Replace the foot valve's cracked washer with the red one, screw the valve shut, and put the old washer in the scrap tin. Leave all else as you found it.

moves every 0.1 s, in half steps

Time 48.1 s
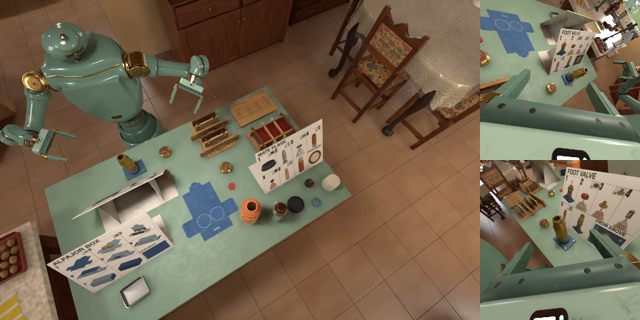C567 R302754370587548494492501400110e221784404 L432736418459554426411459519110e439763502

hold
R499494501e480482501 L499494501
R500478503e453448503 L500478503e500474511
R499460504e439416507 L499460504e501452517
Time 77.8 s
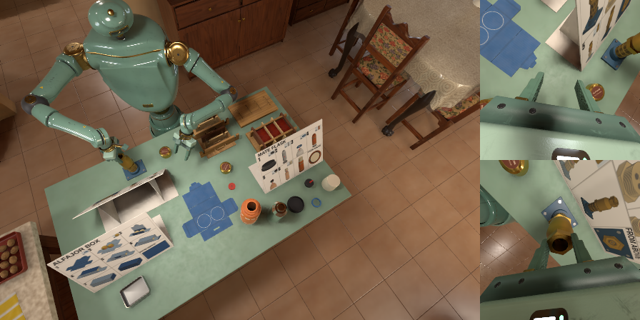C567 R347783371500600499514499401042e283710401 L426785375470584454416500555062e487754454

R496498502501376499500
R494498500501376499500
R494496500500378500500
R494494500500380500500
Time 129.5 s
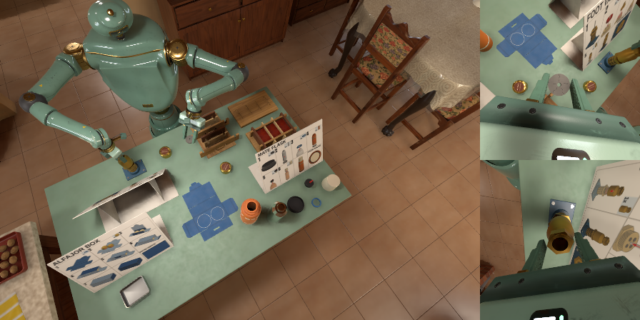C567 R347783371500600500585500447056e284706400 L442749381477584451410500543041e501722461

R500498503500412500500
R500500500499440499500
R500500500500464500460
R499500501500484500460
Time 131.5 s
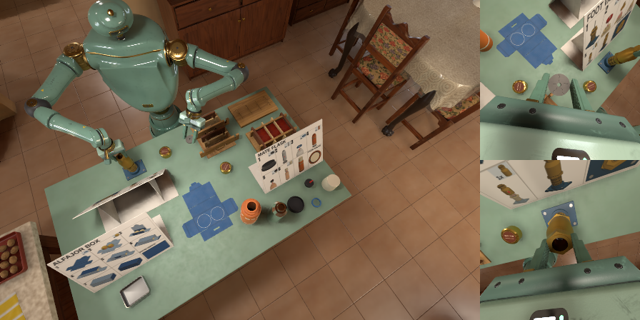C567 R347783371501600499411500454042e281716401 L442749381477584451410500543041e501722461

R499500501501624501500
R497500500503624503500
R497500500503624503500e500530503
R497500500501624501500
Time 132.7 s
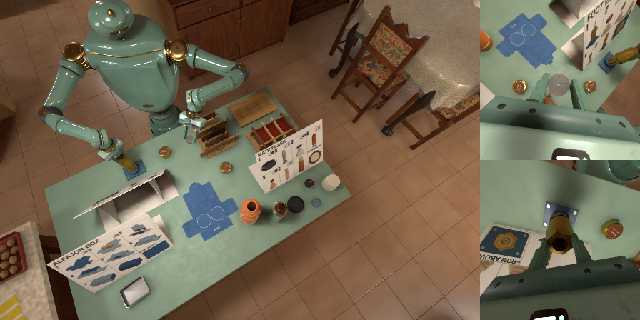C567 R347784371500600499559501581042e282733403 L442750381477584451410500543041e501722461

R497498500501524501500
hold
hold
R497498500501498501514
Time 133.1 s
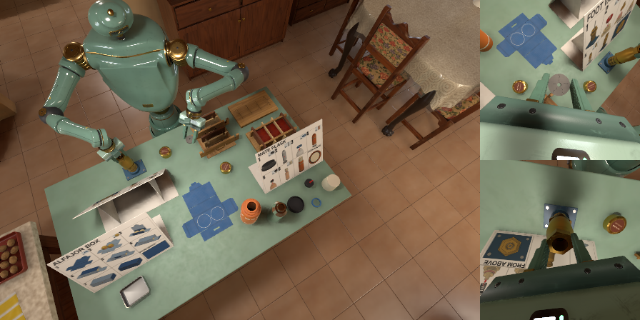C567 R347784371500600499563501578043e282733403 L442749381477584451410500543041e501722461

hold
R499498501
hold
R501498501500492500500
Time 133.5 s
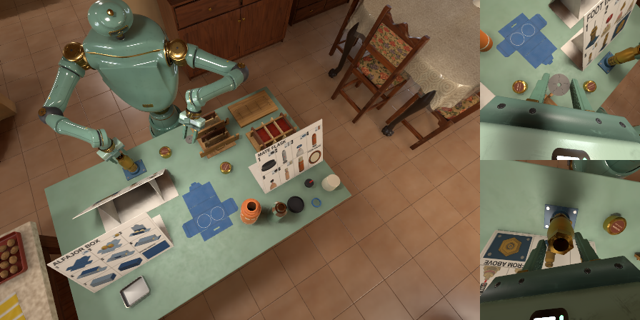C567 R347783371499600500562500578056e282733403 L442749381477584451410500543041e501722461

R501498501501460499500
R499500501500422497500
R499500501499394499500
R499498501500380500500
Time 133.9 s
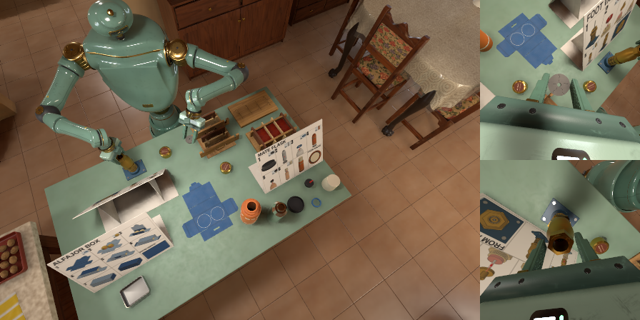C567 R347784371500600500508500600056e281730403 L442749381477584451410500543041e501722461

R500498503500378500500
R501498501501376499500
R500500500501376499500
R500498500500376497500
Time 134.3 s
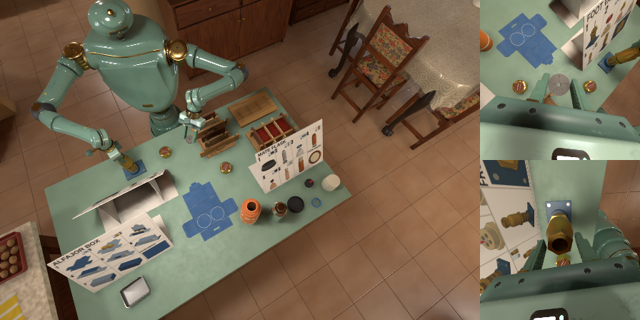C567 R347784371500600500427500568056e281723402 L442749381477584451410500543041e501722461

R499498501500378497500
R499498501500378500500
R499500501500376500500
R500498500500376497500
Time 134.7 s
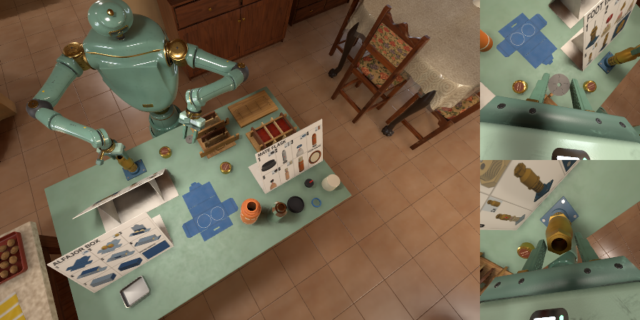C567 R347784371499600500401499486056e282718401 L442749381477584451410500543041e501722461

R500498500500376497500
R500498500501376499500
R501500501501378499500
R501500501500378497500
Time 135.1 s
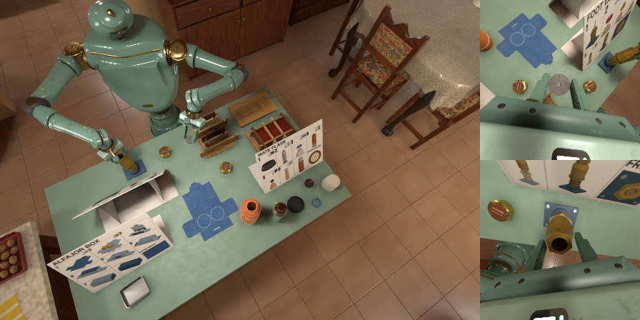C567 R347784371500600500449500414056e283713401 L442749381477584451410500543041e501722461

R499498501500376497500
R499498501499376499500
R500498500500376500500
R500500500500378500500
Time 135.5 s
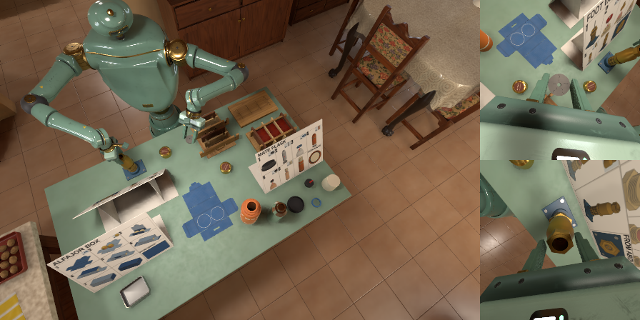C567 R347783371500600500525500403056e284709400 L442749381477584451410500543041e501722461

R499500501501376499500
R499498501501380499500
R499498501501394499500
R501498501501412499500
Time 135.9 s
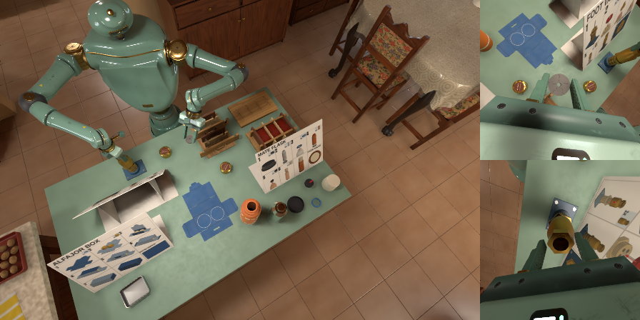C567 R347783371500600500592500462056e284706400 L442749381477584451410500543041e501722461

R501500501500440500500
R500500500500464500460
R499500501500484500460
R499498501500494500460
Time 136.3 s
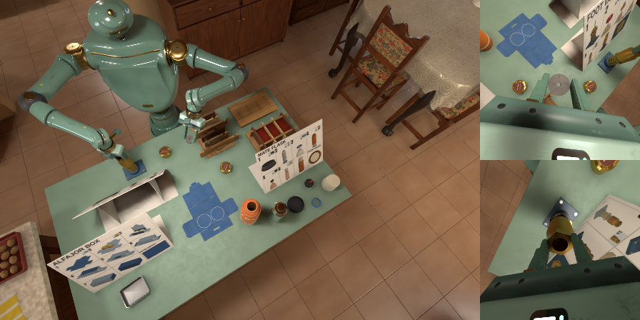C567 R347784371500600500599500485042e285705400 L442749381477584451410500543041e501722461

R499498501500500500490
R499498501500508500490
R499498501500544500490
R499500501500584500500
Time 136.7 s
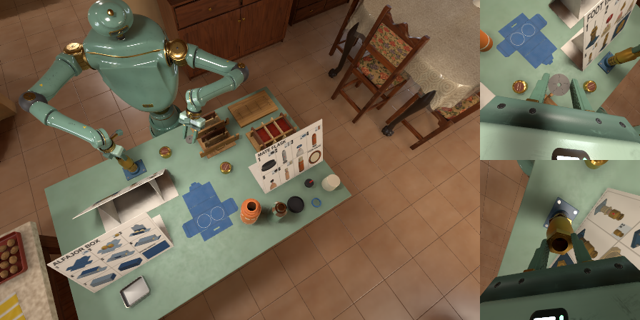C567 R347784371500600500594500465042e285705400 L442749381477584451410500543041e501722461

R499500501499608501500
R499500501500618503500
R499500501500622503500
R499500501500624503500e494524500
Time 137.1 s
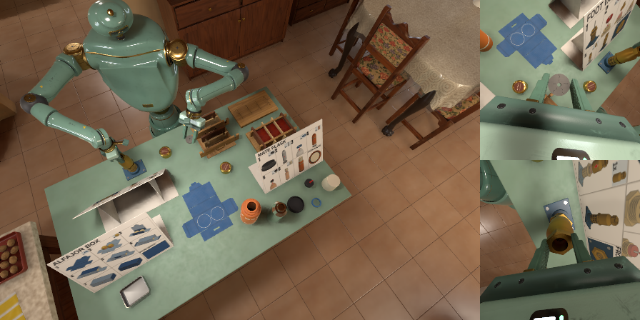C567 R347784371500600500545500411042e284708400 L442749381477584451410500543041e501722461

R499500501500624503500
R499500501501624501500
R499500501501622501500
R499500501501622501500
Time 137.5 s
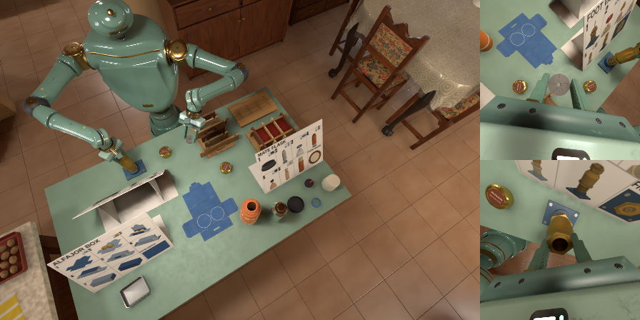C567 R347784371500600500449500414042e282713401 L442749381477584451410500543041e501722461

R499500501501624501500
R499500501501624501500
R499500501501624501500
R499500501501624501500
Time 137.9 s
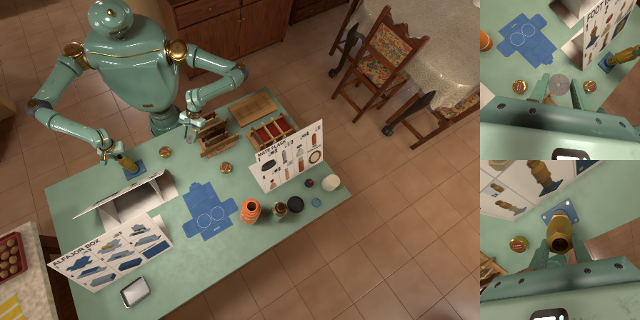C567 R347784371501600499401500487042e281717401 L442749381477584451410500543041e501722461

R499500501501622501500
R499500501501622501500
R499500501503624503500
R499500501503624503500
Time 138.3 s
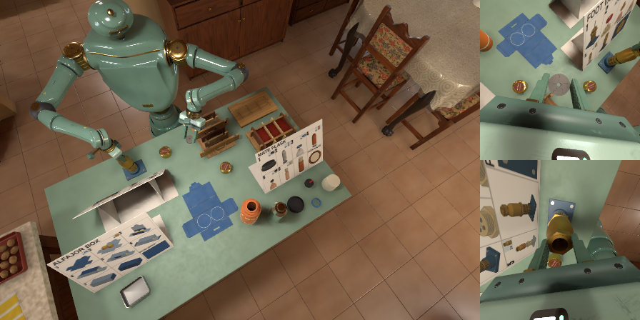C567 R347784371500600499428501569042e281722402 L442749381477584451410500543041e501722461

R499500501501624501500
R499500501501624501500
R499500501501624501500
R499500501501622501500
